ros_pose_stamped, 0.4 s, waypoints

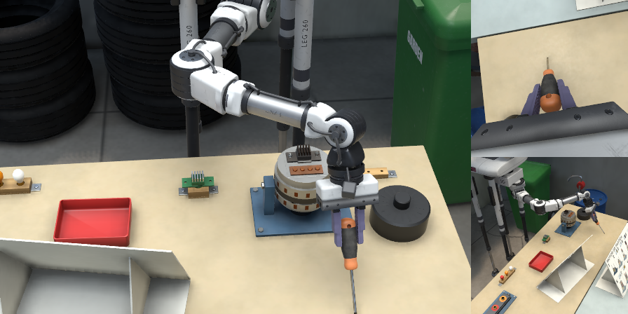R 889 134 136, 41 4 -91, 9 -100 -1, 32. Base. Camera 1876 -158 1261, -74 5 -67, 8 100 0
pose: {position: {x: 0.8890, y: 0.1340, z: 0.1359}, orientation: {x: -0.976, y: -0.045, z: -0.211, w: 0.013}}
gripper: {position: 0.0317}
base: {forward: 0.0000, left: 0.0000, turn_left: 0.000}

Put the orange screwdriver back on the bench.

pose: {position: {x: 0.8384, y: 0.1277, z: 0.0759}, orientation: {x: -0.995, y: -0.045, z: -0.093, w: 0.009}}
gripper: {position: 0.0273}
base: {forward: 0.0001, left: 0.0000, turn_left: 0.000}
